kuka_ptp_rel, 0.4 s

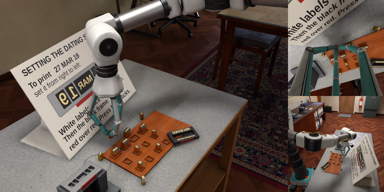R joints 87 21 -102 69 -89 76 22, 600 -27 50, 0 1 -100, -89 -45 0, 7, tips 0 -12 199, 11 8 200, -3 2 198. Torso joints 379. Base. Camera 190 571 650, 37 -75 -55, -89 -45 0

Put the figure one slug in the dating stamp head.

PTP_REL {A1 4.31, A2 -7.35, A3 1.56, A4 -0.35, A5 2.43, A6 5.16, A7 30.84}
GRIP(0.0)
SET_index({index_x -0.7, index_y -1.4, index_z -0.6})
SET_middle({middle_x 1.8, middle_y 0.2, middle_z -0.7})
